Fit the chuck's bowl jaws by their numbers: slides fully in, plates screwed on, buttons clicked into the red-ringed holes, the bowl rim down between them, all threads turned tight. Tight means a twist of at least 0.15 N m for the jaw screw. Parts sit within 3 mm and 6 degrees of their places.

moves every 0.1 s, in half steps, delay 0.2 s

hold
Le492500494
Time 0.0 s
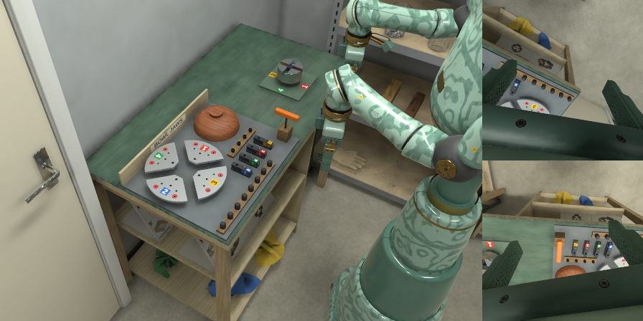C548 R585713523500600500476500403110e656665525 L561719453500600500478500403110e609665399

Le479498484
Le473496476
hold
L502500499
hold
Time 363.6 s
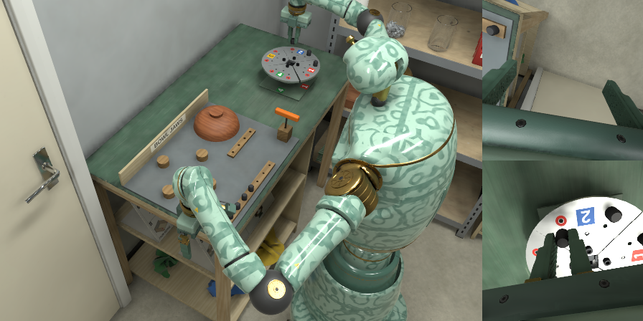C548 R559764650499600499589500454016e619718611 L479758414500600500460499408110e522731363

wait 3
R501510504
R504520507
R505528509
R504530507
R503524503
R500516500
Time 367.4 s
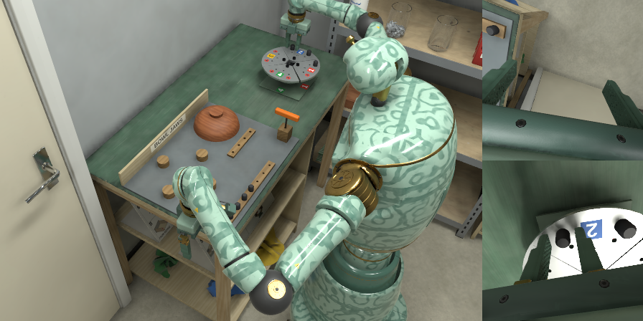C548 R559772652498600499589501454032e619721611 L479758414500600500460499408110e522731363

R501472494e498484501
R494452474
R487442446
R481444420
R474454402
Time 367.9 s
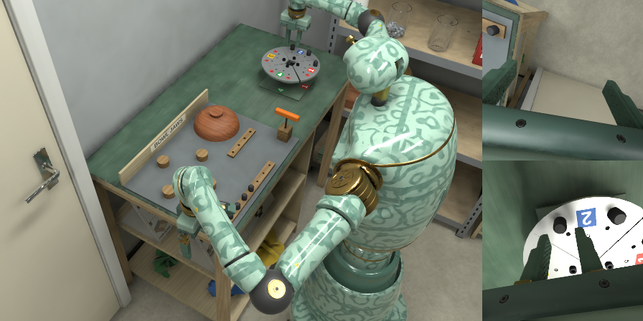C548 R558765648498600499589501454032e620719611 L479758414500600499460499408110e522731363

R471468392
R470482388
R470490385
R472496384499500498500
R470498385
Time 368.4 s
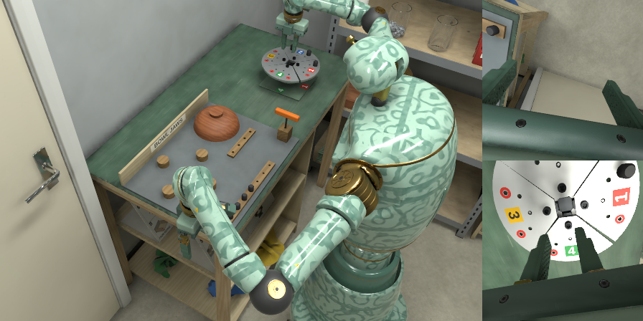C548 R552756622498600500589501454032e622716611 L479758414500600499460499408110e522731363

R469500383499500498503e465480498
R469500383e455478496
R470500382
R470500382
R469500383
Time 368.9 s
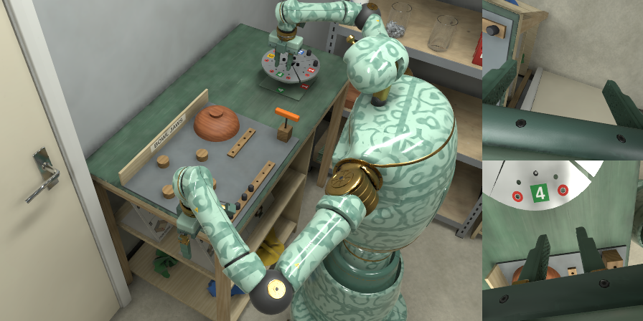C548 R543756590499600500589501454035e612711610 L479758414500600499460499408110e522731363

R469500383
R470500385
R470502385
R470506385
R470512385
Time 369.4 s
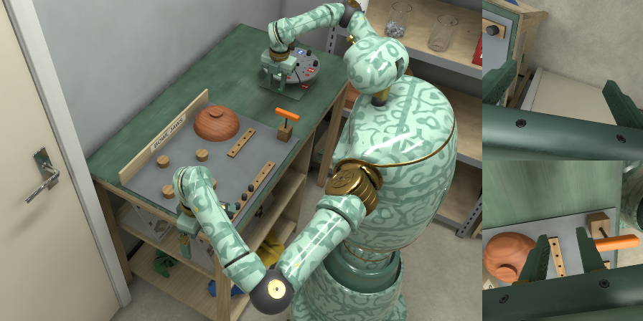C548 R536756563500600500589500454035e597707606 L479758414500600499460499408110e522731363

R470518385
R470526385
R470530388
R471536389
R472540391501500502500
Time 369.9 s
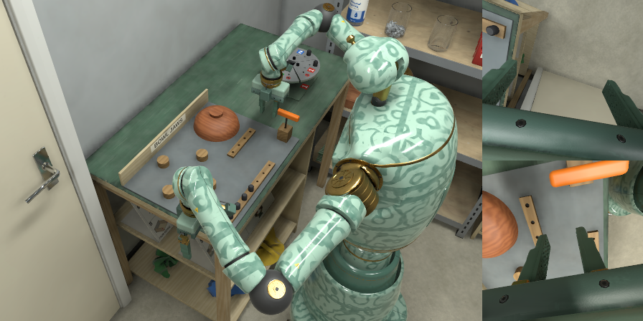C548 R529760534500600500589500454035e574704593 L479758414500600499460499408110e522731363

R472544391
R470542390498500501500
R471542392
R472542394
R475542397
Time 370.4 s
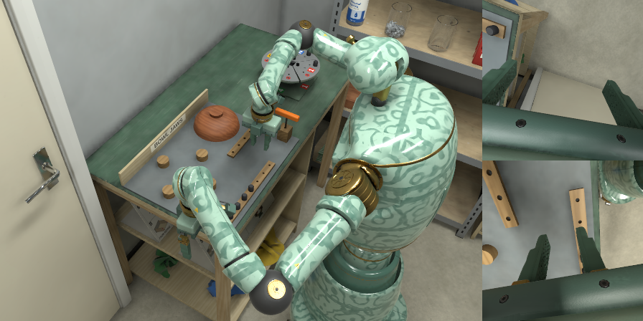C548 R521772503501600500588500453035e552708568 L479759414500600499460499408110e522731363

R475536407
R483526432
R490516456
R495508478
hold
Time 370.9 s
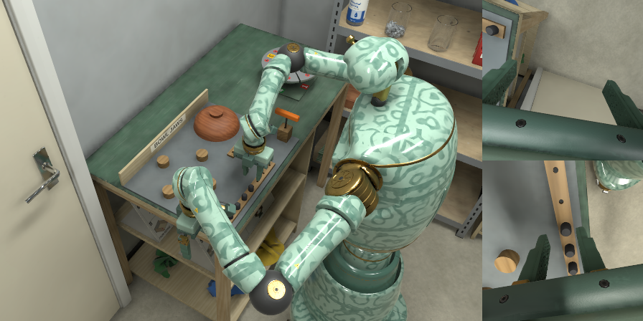C548 R516780484501600500588500453035e545713550 L479759414500600499460499408110e522731363

hold
hold
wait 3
R501510502
R503522500
R503536500
